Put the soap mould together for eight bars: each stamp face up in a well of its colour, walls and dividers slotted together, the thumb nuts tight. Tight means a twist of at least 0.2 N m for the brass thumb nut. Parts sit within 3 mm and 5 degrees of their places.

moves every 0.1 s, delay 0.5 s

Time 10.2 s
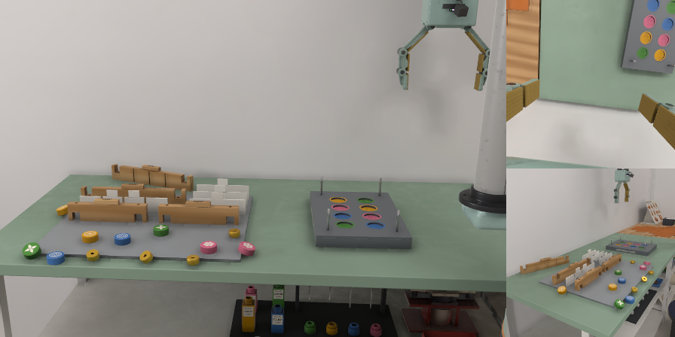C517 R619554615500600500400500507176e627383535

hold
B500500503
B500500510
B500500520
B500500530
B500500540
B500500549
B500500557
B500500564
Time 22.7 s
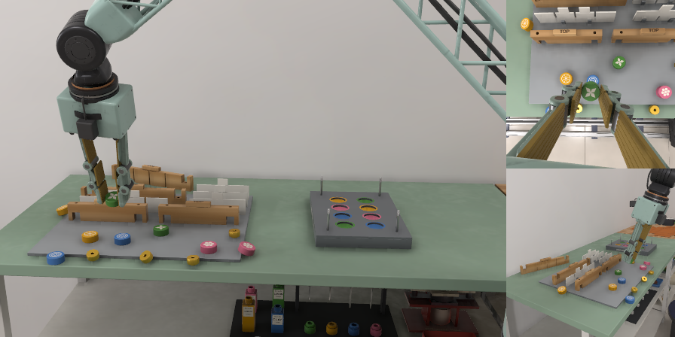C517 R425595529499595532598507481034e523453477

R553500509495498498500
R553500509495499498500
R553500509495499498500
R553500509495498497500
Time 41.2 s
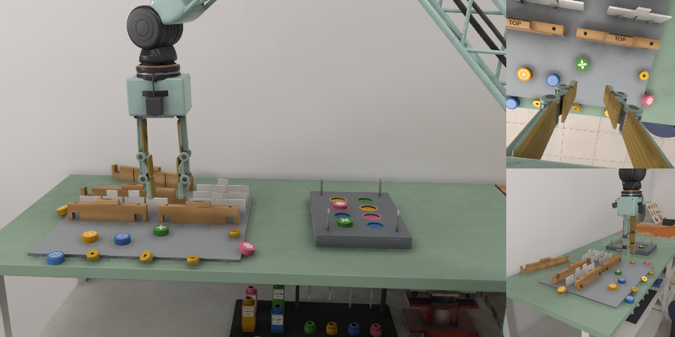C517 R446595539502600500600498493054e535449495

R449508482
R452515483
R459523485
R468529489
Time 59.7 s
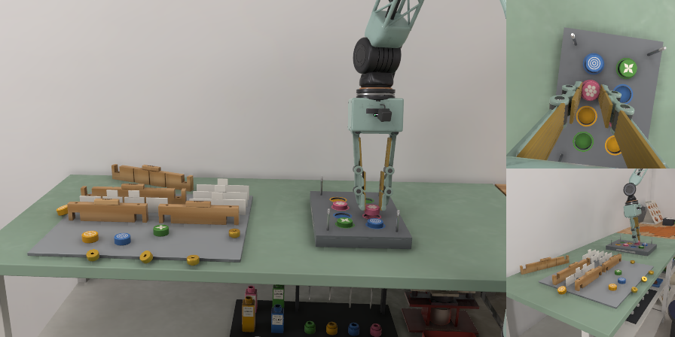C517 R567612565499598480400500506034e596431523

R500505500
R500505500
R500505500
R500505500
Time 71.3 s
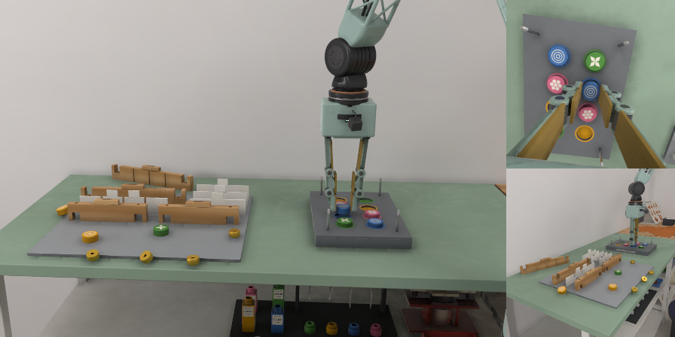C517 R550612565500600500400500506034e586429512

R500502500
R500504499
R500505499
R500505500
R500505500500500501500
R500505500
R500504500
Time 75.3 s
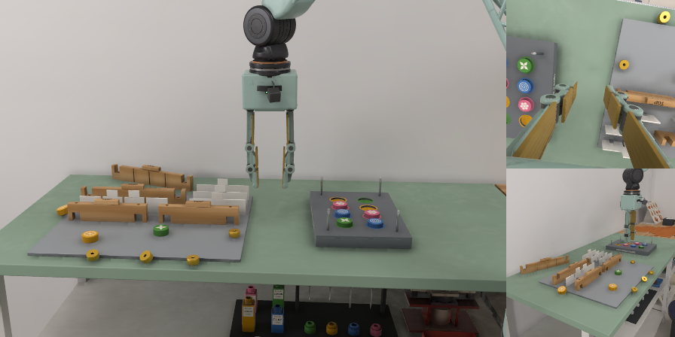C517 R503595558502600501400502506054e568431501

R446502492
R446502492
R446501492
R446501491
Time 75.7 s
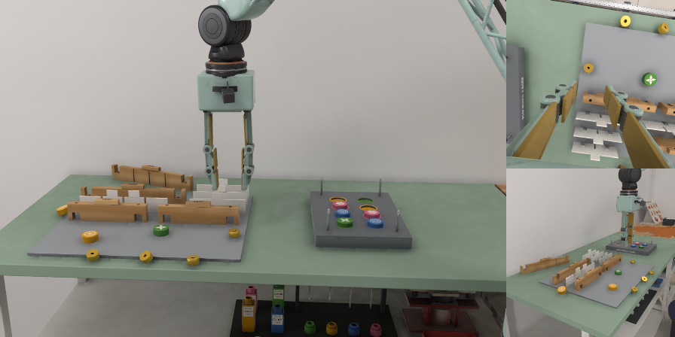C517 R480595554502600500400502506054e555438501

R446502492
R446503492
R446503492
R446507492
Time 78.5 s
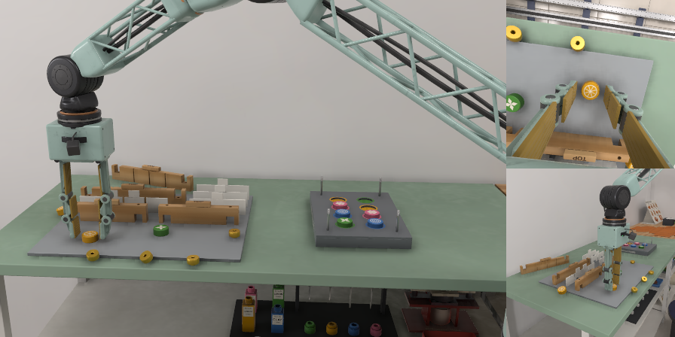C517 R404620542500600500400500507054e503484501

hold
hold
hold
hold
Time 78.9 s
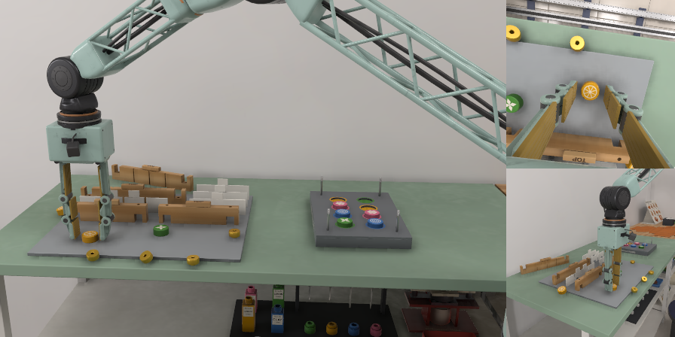C517 R404620541500600500400500507051e503484501

R500495500
R501488500
R501477500
R503470500
R512461502
R522458505
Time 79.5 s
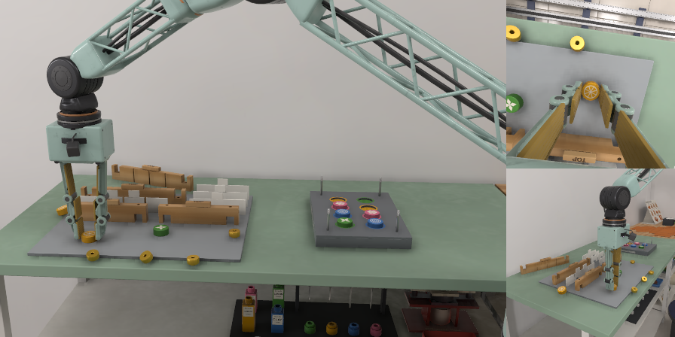C517 R404620541500600500400500507035e503484501

R534463508
R544473509
R550484511
R552491512499500498500
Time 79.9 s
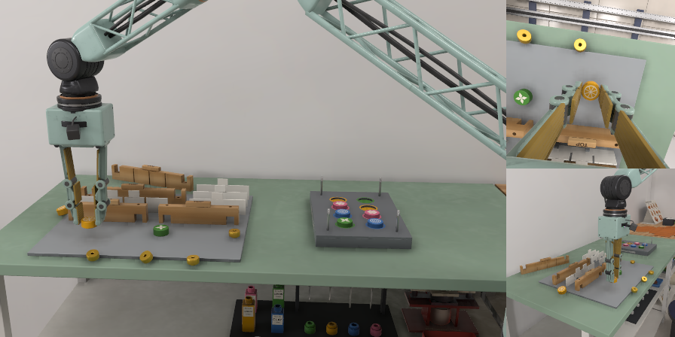C517 R405609542499600501400499507035e506480500

R553498512
R554499512
R554500512
R553500511
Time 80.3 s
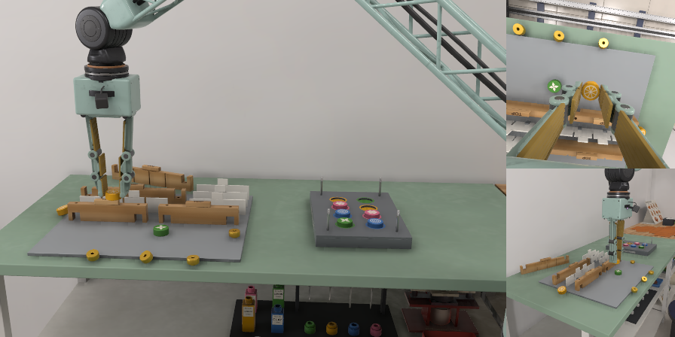C517 R421595545498600501400498507035e519464499

R553500512
R554500512
R554500512
R553500512500499498500
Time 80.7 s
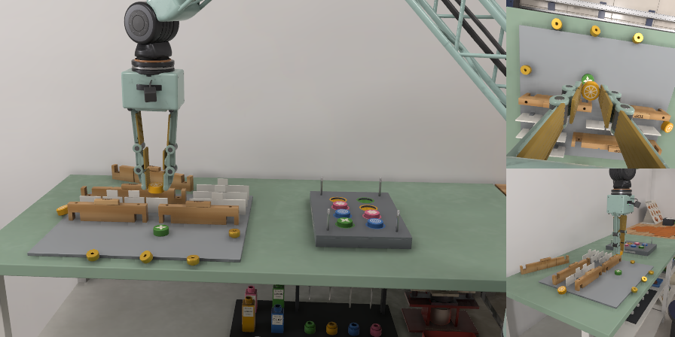C517 R444594551498600500400498507035e534451501

R553499512
R554500512
R554500512
R553500512
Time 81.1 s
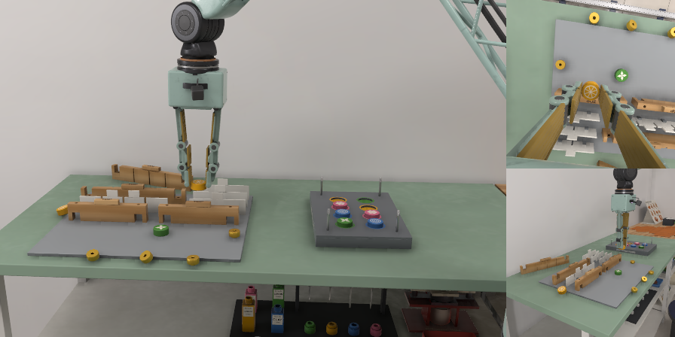C517 R468594556498600500400498507035e548442502

R553500512
R554500512
R553500512
R553500512
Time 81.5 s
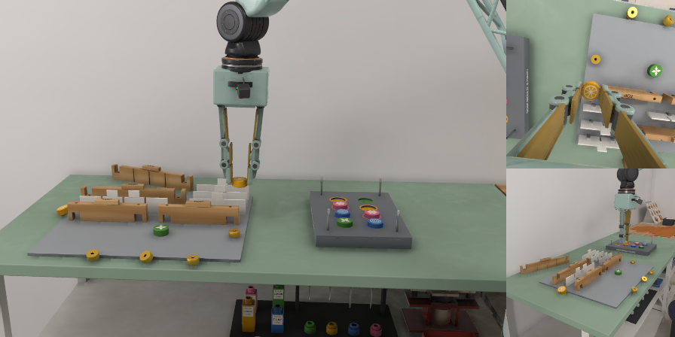C517 R491594561498600500400498506035e562435503

R553500512
R554500512
R553500512
R553501513
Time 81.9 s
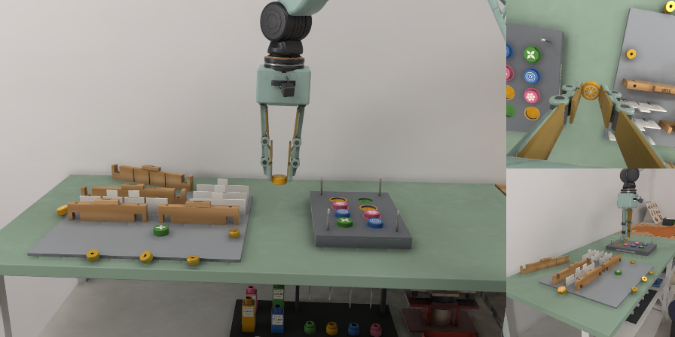C517 R515594566497600500400497506035e575429504

R553503512
R551506512
R543508510
R534512508
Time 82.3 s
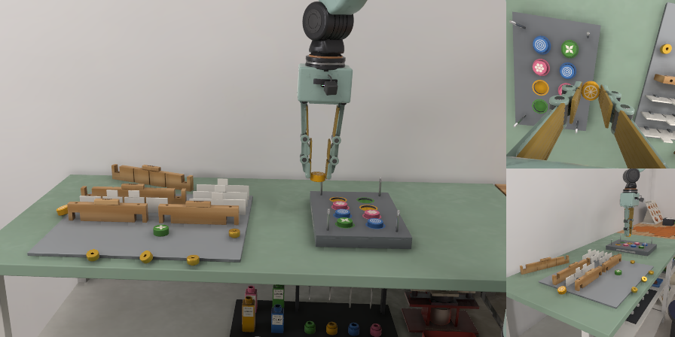C517 R538594571497600500400497506035e588425505

R520520505
R509527503
R502530501
R500527500
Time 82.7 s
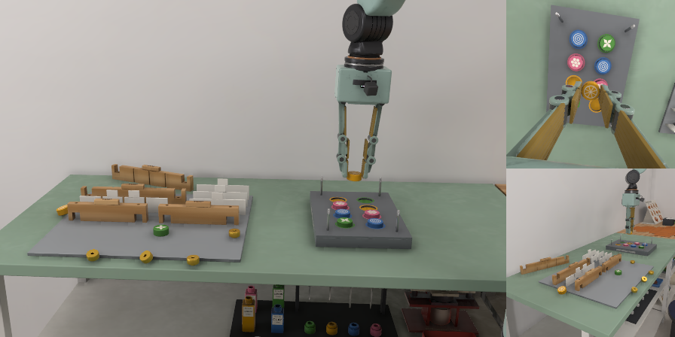C517 R560595576497600500400497506035e599423506

R499520500
R500511500
R500504500
hold
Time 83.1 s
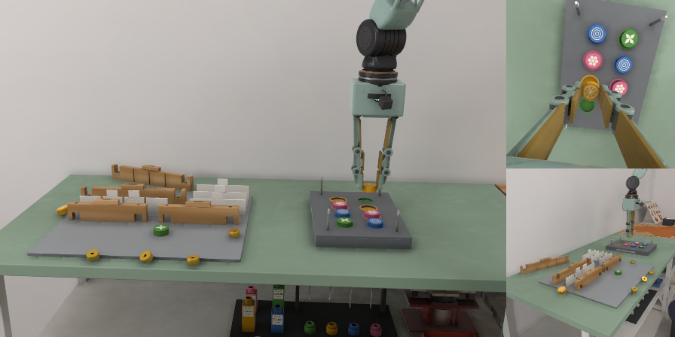C517 R568605578499600500400499506035e600426513

hold
hold
R500501500
R500502500
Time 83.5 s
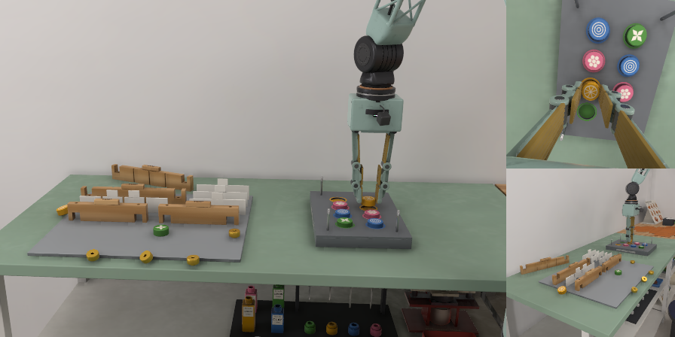C517 R568612578500600500400500506035e596429519

R500503500
R500504500
R500505500
R500505500
R500505500
R500504500
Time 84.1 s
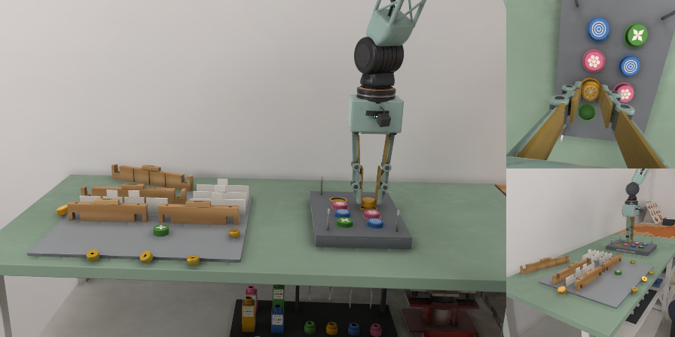C517 R568613578500600500400500506035e596430520

R500500500
hold
hold
hold
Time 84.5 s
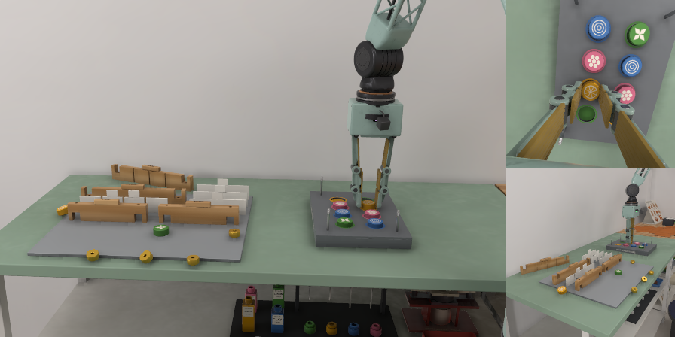C517 R568615578500600500400500506035e595431521

hold
hold
hold
R500500499500499499500
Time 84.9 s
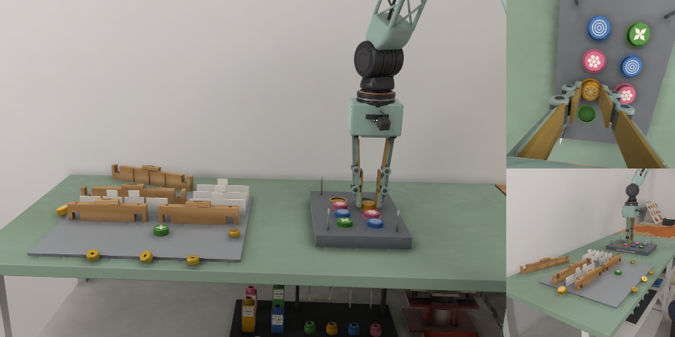C517 R568615578500600500400500506035e595431521

hold
R500501500
R501502500
R500503500
R500503500
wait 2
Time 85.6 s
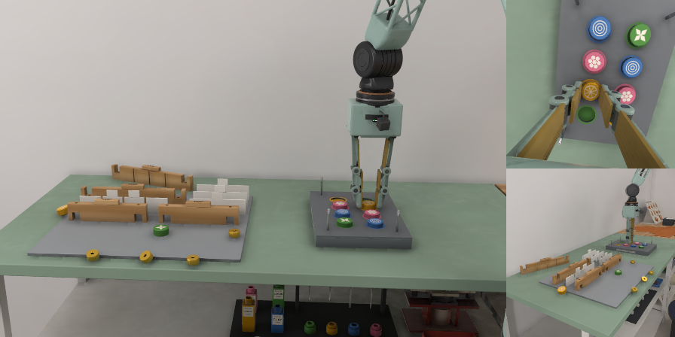C517 R568615578500600500400500505035e595431521

R500500500
hold
hold
hold
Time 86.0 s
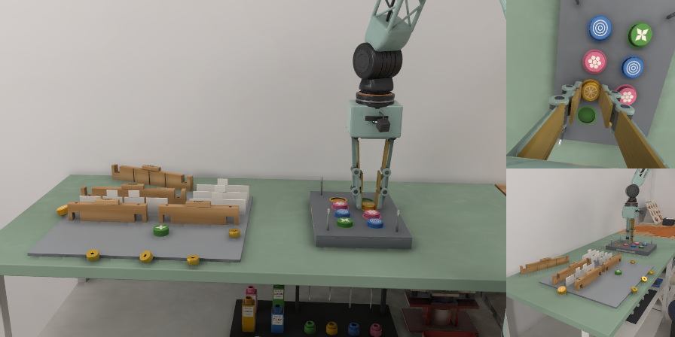C517 R568616578500600500400500505035e595431522

R500500500500500500510
R500500500500500500509
hold
hold
hold
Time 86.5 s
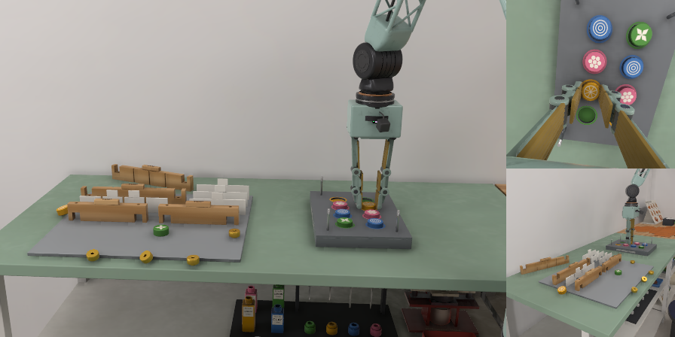C517 R568616578500600500400500505035e595431522

hold
R500496500
R500490500
R500481500
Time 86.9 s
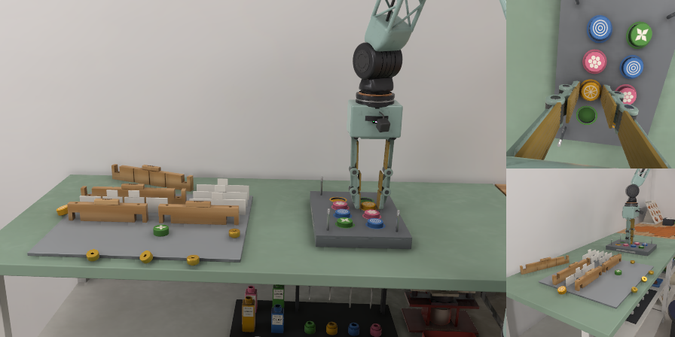C517 R568616578500600500400500505044e595431522

R500474500
R500470500499500500500
R497471500499500500510
R487477497
R474483495
R462490493
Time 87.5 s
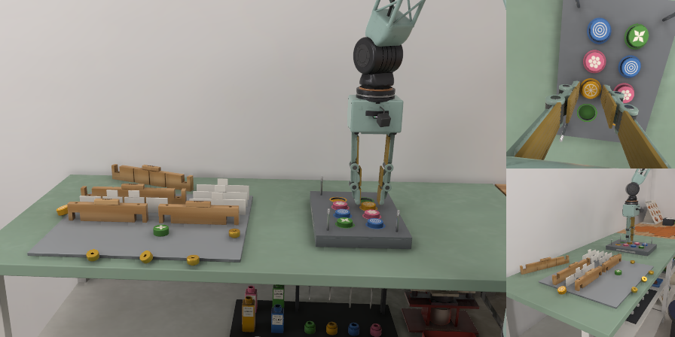C517 R568611578500600501400500505044e596429518

R453494490
R449496489
R449499489
R448500489
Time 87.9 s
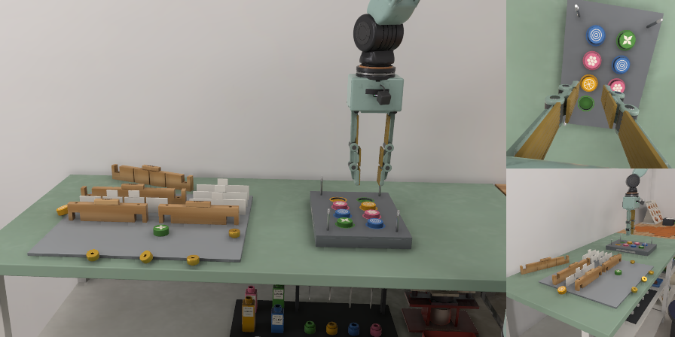C517 R566599577500600500400500505050e600424509

R447501489
R448501488
R448501489
R448500489
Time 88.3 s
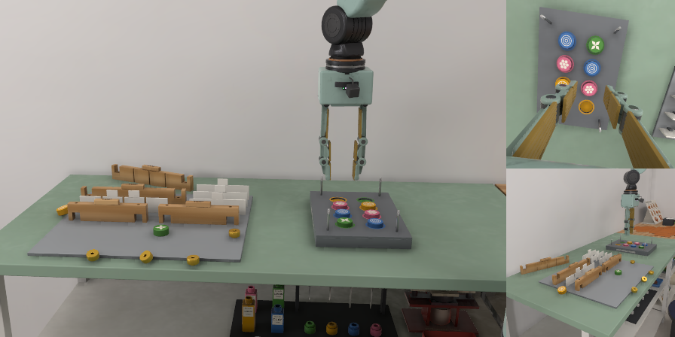C517 R547595573502600500400502505054e591425506

R447501489
R447501489
R448501489500501502500
R448501489
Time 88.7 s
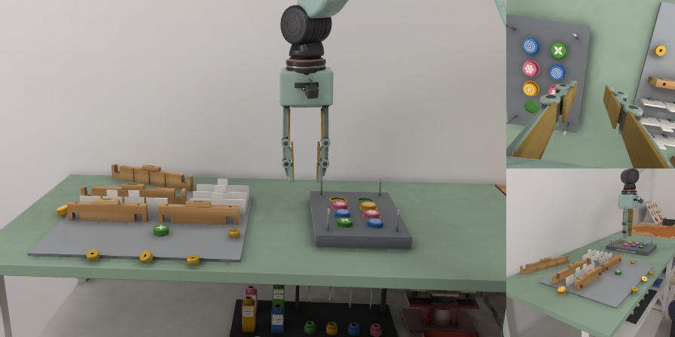C517 R524595569503600500400503505054e579428505

R448501488
R448501489
R448501489
R448502489
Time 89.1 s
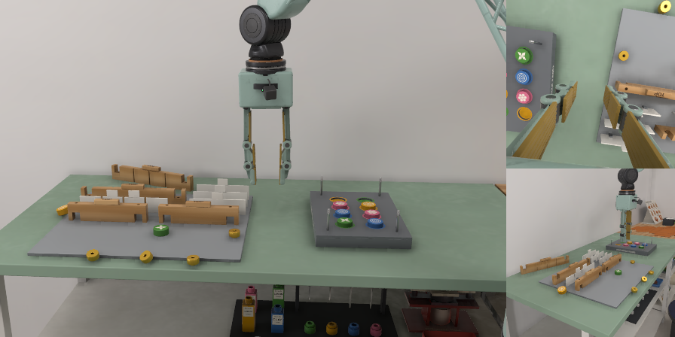C517 R501595564502600500400502505054e566433505

R448503489
R449507490
R451512490
R458519492
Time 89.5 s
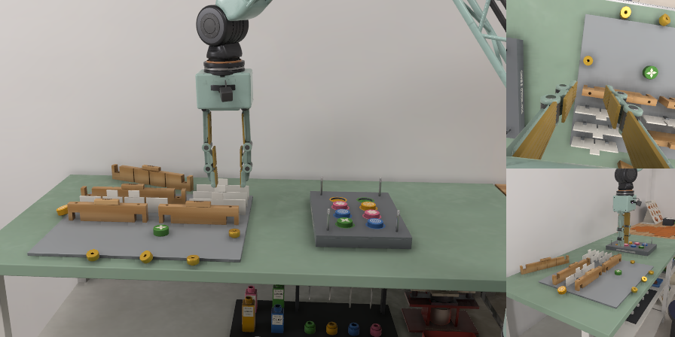C517 R479595558503600501400503506054e553439503

R469524494
R483526497
R494525499
R499519500
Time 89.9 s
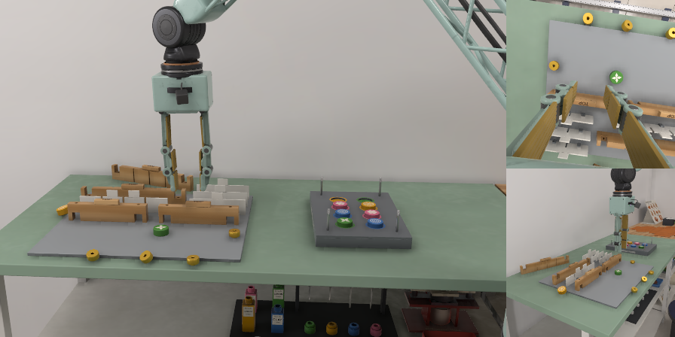C517 R457596553503600500400503506054e540448503

R500512501
hold
hold
hold
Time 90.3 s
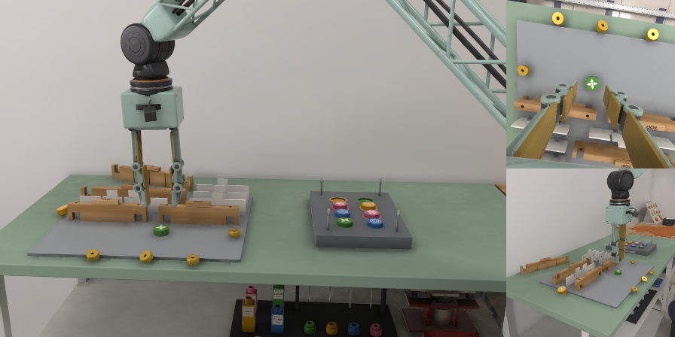C517 R443605550503600500400503506054e528457503

R500501500
hold
hold
R500504500
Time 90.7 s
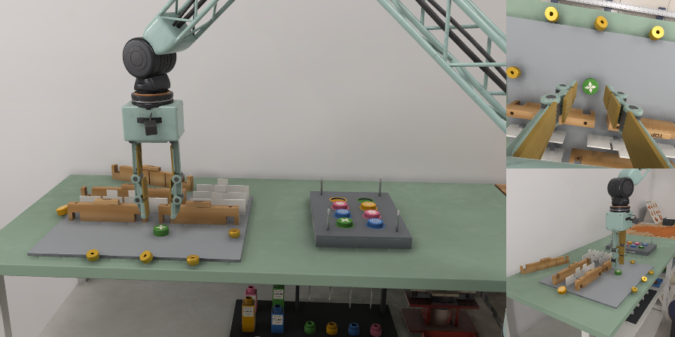C517 R442611550501600500400501506054e527459504

R501510500
R501516500500501500500
R500519500
R500516500
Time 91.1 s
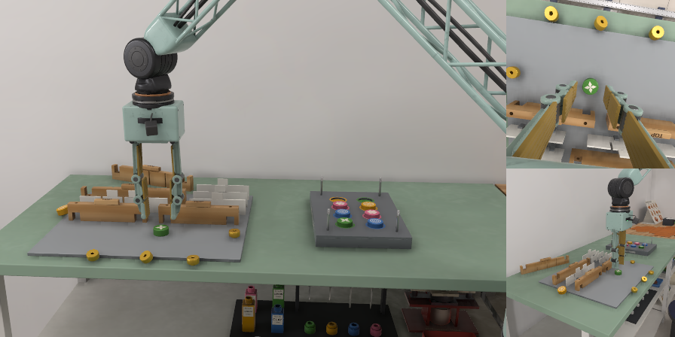C517 R442611550501600500400501506054e527459504

R500509500500500501500
R500503500
hold
hold
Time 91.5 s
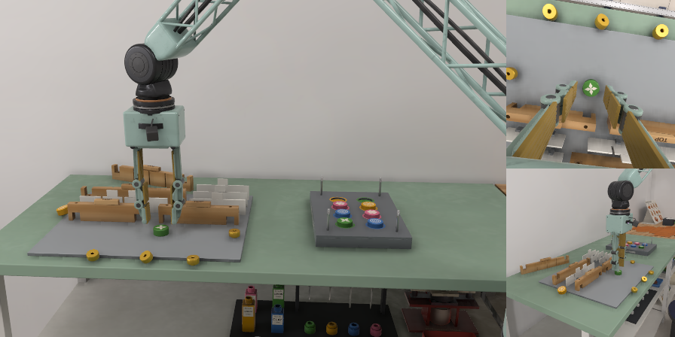C517 R443615550501600500400501507054e526461505

R500499500500500500470
hold
R500500500
hold
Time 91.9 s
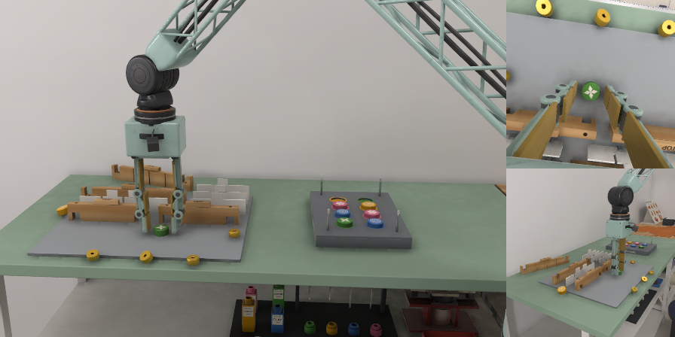C517 R443620551500600500400500507054e524463506

hold
hold
hold
hold
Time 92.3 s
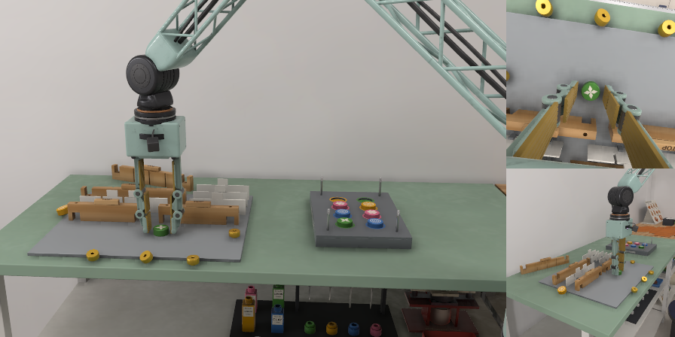C517 R443620550500600500400500507045e524462506

R500495500
R500489500
R500479500
R500471500
R501464500
R504462501
R515466505
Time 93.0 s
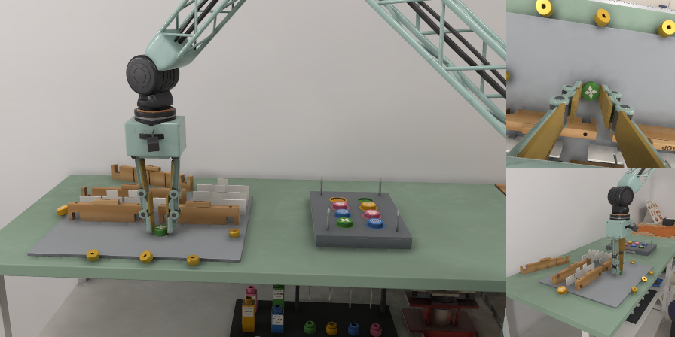C517 R443619551500600500400500507034e525462506

R528474510
R540482514
R548488516499500499500
R551494516
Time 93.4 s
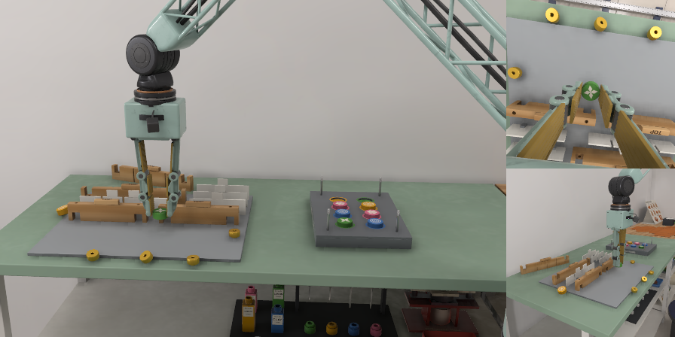C517 R443608550499600500400499507034e529457504

R551498516
R551499517
R551500517
R552500517
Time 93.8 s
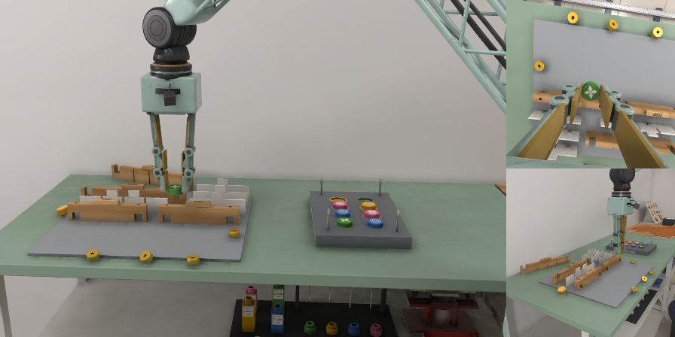C517 R454595554499600500400499507034e540447503

R552500517
R552500517
R551500517
R551500517
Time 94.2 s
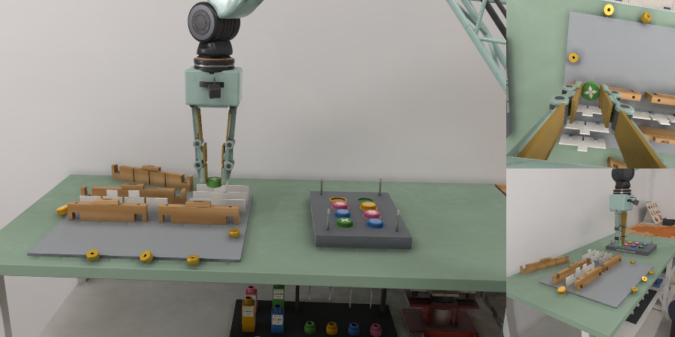C517 R476594561498600500400498507034e554440505

R551500517
R552500517500499498500
R552501517
R552500517
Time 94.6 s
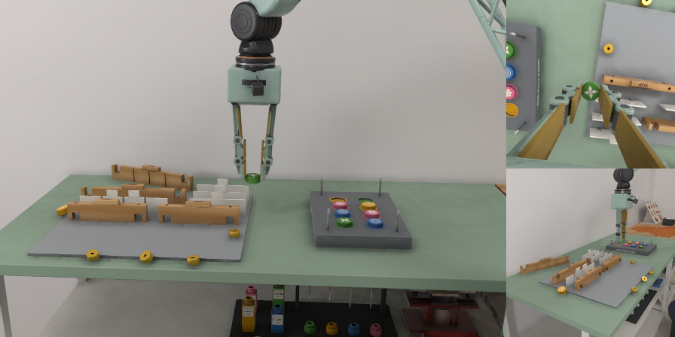C517 R499594569498600499400498507034e567434507

R551500517
R551501517
R551501517
R550503517
